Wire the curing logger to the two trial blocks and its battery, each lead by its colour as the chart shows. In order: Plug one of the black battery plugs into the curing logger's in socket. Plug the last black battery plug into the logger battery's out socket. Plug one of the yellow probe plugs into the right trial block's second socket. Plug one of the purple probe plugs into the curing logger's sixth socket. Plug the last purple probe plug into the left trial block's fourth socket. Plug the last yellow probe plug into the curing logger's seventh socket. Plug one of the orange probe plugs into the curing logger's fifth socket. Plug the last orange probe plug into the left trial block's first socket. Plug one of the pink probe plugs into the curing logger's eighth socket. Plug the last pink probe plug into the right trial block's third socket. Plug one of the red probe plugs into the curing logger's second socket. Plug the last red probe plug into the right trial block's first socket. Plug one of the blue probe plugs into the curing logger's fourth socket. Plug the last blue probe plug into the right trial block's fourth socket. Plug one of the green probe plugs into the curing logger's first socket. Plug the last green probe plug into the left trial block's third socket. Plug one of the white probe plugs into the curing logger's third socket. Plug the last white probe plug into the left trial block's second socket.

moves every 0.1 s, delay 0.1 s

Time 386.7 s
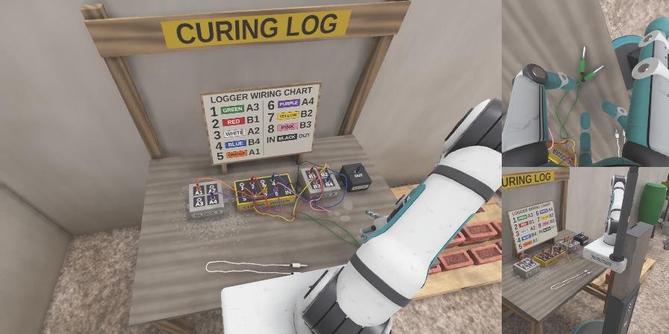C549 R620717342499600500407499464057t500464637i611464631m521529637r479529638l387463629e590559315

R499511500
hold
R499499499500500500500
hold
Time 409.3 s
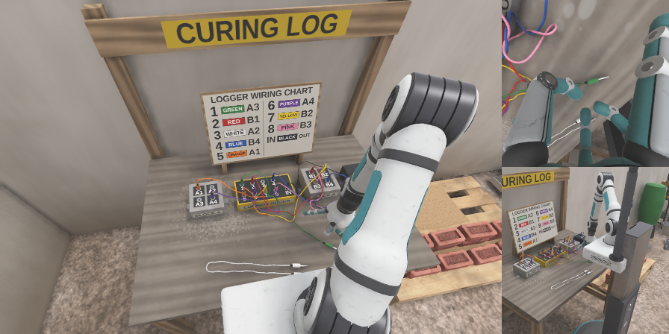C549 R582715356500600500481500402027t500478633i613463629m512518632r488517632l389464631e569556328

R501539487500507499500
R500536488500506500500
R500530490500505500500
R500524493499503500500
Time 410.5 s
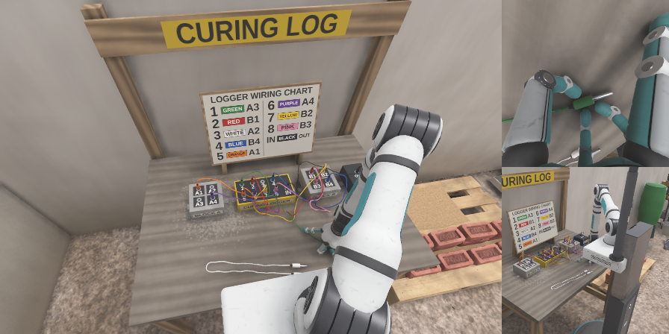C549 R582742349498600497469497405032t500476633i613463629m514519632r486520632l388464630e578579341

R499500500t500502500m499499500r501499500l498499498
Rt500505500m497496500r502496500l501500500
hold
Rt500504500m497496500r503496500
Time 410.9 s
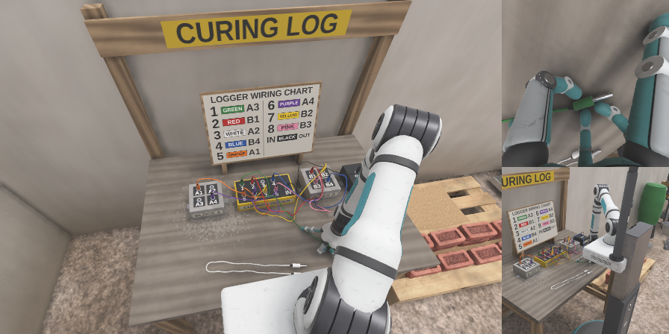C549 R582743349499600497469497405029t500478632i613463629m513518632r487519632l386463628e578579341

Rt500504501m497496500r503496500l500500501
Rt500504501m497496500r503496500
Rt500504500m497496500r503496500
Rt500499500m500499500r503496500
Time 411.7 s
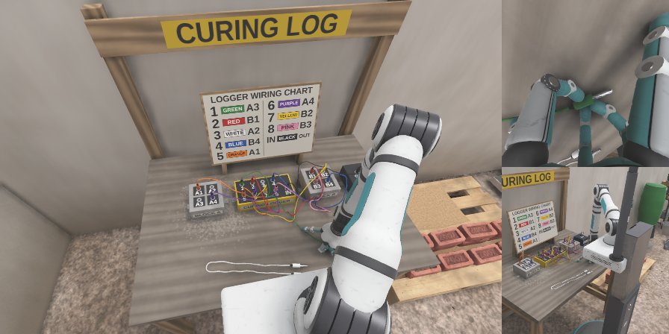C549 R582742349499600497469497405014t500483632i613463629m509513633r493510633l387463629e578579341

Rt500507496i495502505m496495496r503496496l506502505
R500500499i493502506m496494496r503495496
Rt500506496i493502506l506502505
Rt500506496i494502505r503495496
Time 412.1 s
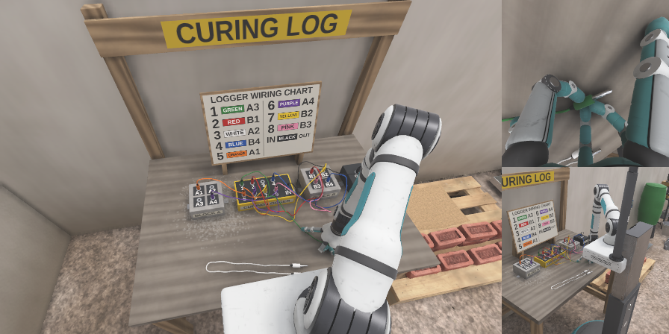C549 R582742349499600497469497405011t500485632i610464632m508511632r493510632l388463630e578579341

Ri494502505l506502505
Ri494502505
hold
R500498499i492502506
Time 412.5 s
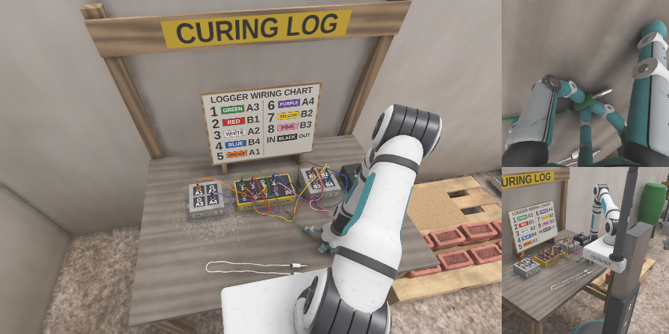C549 R582742349499600498469497405011t500485632i608465634m508511632r494510632l389464630e578578341

R500488499
R500474499499499500500i493502505l506502505
R500459498500495500500i496502503l506502505
R497450498500491501500i496501502l506502504
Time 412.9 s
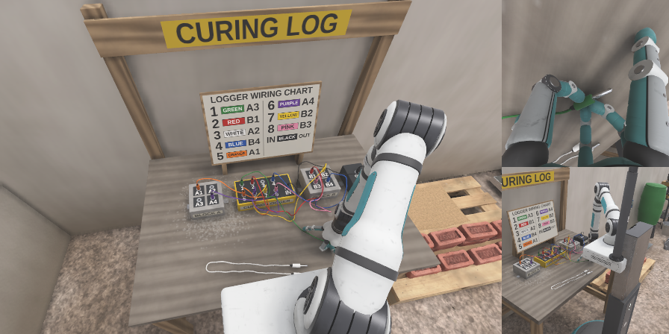C549 R582737349499600497470497405011t500485632i601467639m508511632r494510632l394465634e576573338

R486447498500487501500i497501502l506502504
R472452499500483501500i497501502l506502504
R455468499500480501500i496501502l507502504
R443485498499478501500i498501501l507502504
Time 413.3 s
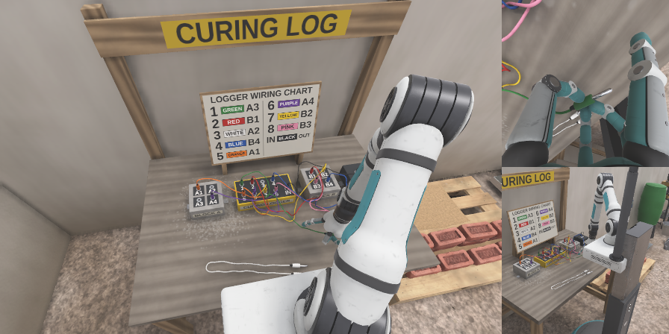C549 R578718349499600498485497401011t500485632i597468641m508511632r494510632l400467639e566554327

R438496498498476501500i499501501l507502504
R437499498497474501500i498501501l506502503
R436500498496473501500
R436499498494472501500i499500500
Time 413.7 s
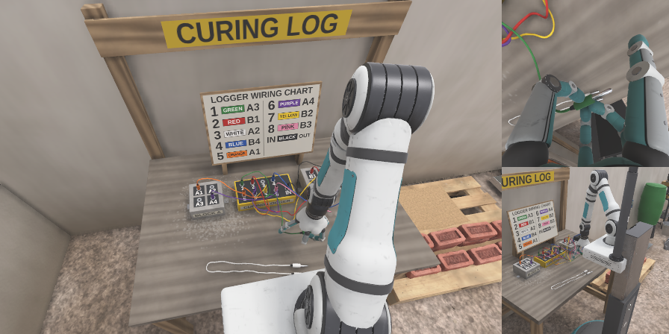C549 R551711349500600494524495403011t500485632i595469643m508511632r494510632l409470644e548550327

R437499498492472502500i499500500
R437500498492471502500
R437500499491471503500i497501501
R437500499490471504500
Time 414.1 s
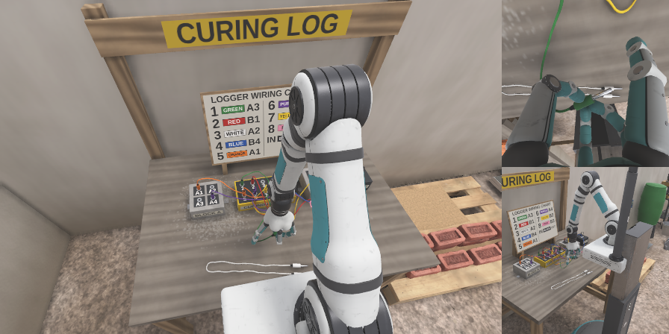C549 R523711348503599485562486423011t500485632i592470644m508511632r494510632l411471645e528552328

R437500499489471505500
R437500499488472506500
R437500499488474507500
R437500499488475507500
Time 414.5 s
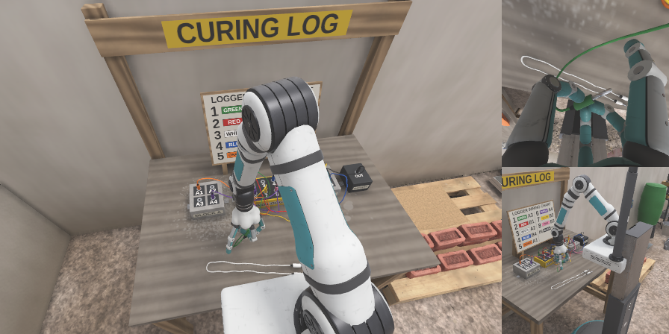C549 R496711347508595471589481460011t500485632i590471645m507511632r494510632l411471645e511558328

R437499499488476508500
R437500499489478508500
R438501501490480508500
R441501504490482508500
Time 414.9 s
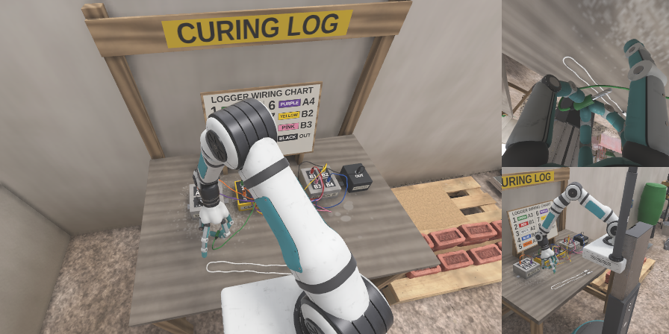C549 R468710347511590459599486497011t500485632i590471645m507511632r494510632l411471645e496569328

R451504513492486507500
R464507522494490505500
R478510531496493504500
R488513535497495503500
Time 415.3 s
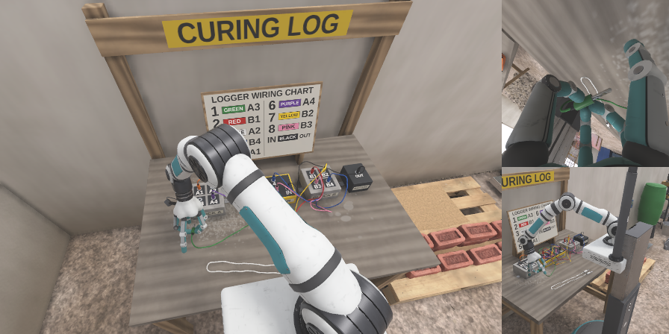C549 R448712351514586451598496519011t500485632i590471645m507511632r494510632l411471645e487585331

R494514531
R497515524500500501500
R498515515
R499514508501500501500
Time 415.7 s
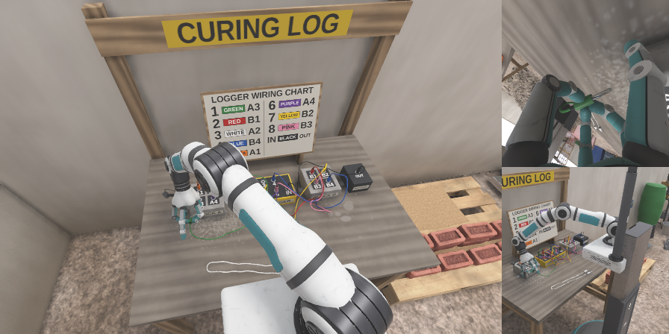C549 R443718365514584448597500525011t500485632i590471645m507511632r494510632l411471645e486602336

R500507506503500501500
R500498508505500502500
R499492508509500503500
R500491506512500503500
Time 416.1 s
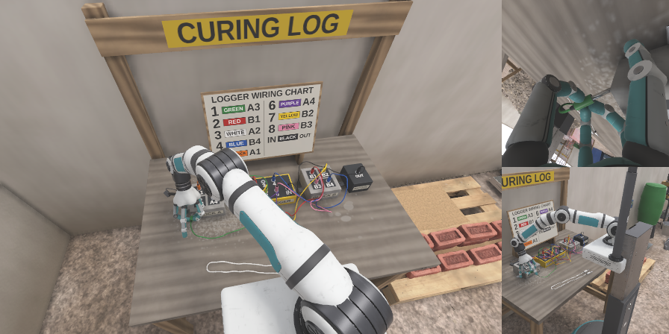C549 R442722369513587452597500526011t500485632i590471645m507511632r494509632l411471645e486605337

R499490506515500504500
R499491506516500504500
R499492507516500504500
R500493507515500504500
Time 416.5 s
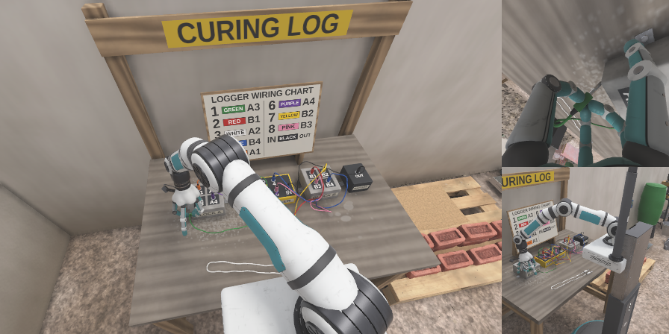C549 R441719373508595470597500525010t500485632i590471645m507511632r494509632l411471645e487592334

R500495505513500504500
R500495503510500503500
R500488501
R501479500502497500500
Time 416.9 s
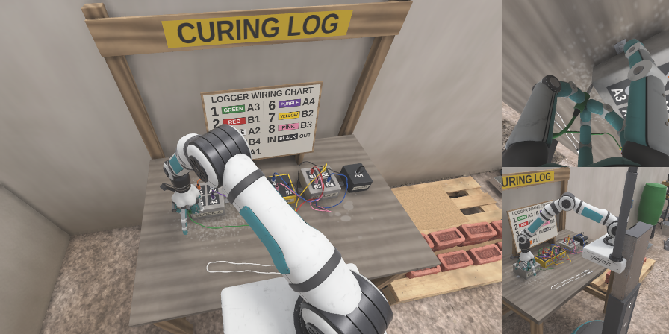C549 R440717376503599489597500525008t500485632i590471645m506507630r493510632l411471645e487582330

R502472499501487500500
R503469499501476499500
R505472503501469498500
R507479508500466498500
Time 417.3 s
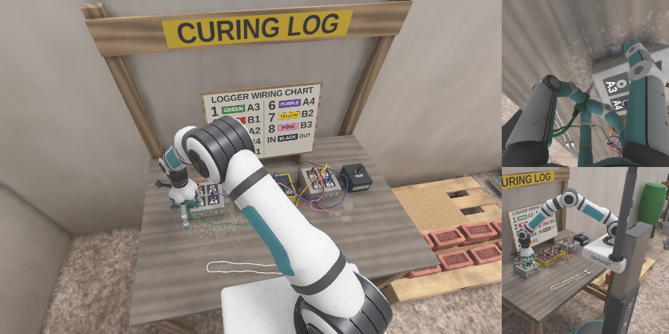C549 R440708376504600492592500538008t500485632i590471645m506507630r493510632l411471645e489575326

R510487514499466498500
R512493517499466497500
R513497517499466497500
R513500517498466497500
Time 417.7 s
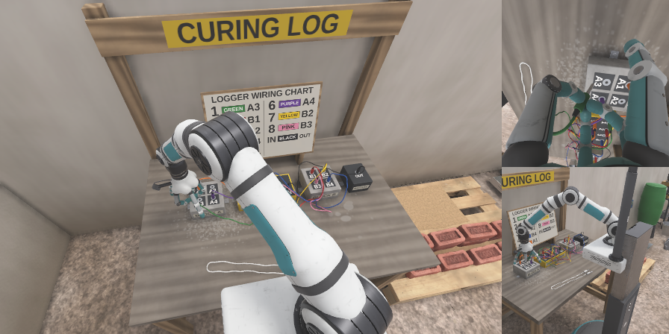C549 R444700382511599496557497582008t500485632i590471645m506507630r493510632l411471645e491573327

R513505518498467496500
R513512518498468496500
R508518512498476497500
R504520504499486498500
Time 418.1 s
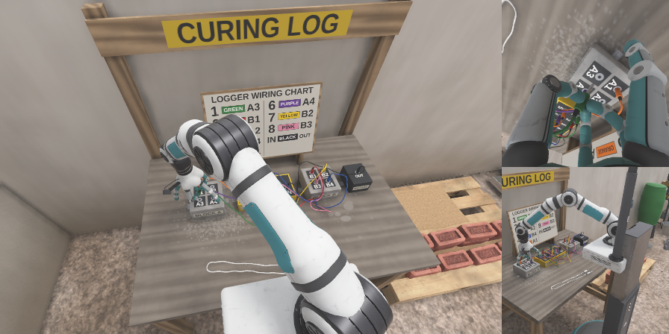C549 R449703391518598500510499599008t500485632i590471645m506507630r493510632l411471645e491577330

R502513500500494500500
R501504499500498500500
R501500499500500500500
hold
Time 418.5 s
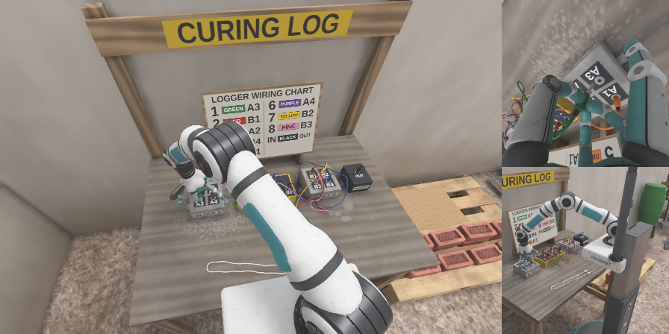C549 R450709392519598501497500600008t500485632i590471645m506507630r493510632l411471645e490582332

hold
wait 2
R502499499
R503498499
hold
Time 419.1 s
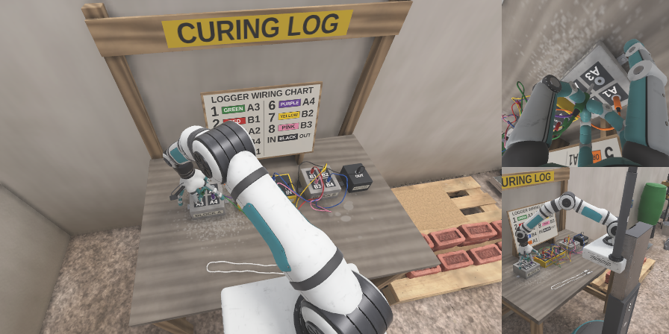C549 R450709392519598501497500600008t500485632i590471645m506507630r493510632l411471645e489582332

hold
hold
R496508502
R492515506
R496514506
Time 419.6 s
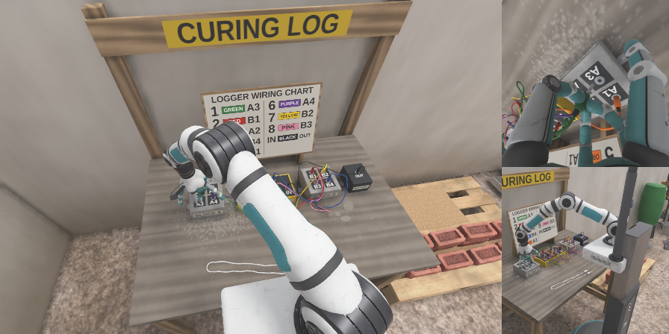C549 R450710393519598501497500600008t500485632i590471645m506507630r493510632l411471645e489584332

R501507504
R504504502
R503503502
R501502501500500501500t500505497i499500500r503495497
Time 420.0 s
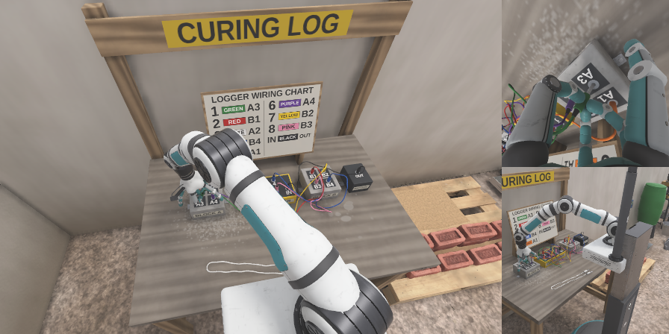C549 R449715395519598501497500600008t500485632i590471645m506507630r493510632l411471645e488589334

R498501500500500502500t500504497m499500500r502496497
R496502499500500503500t500505497r503495497
R495502499500500504500m498499499
R495502500500500504500t500506496r504494496
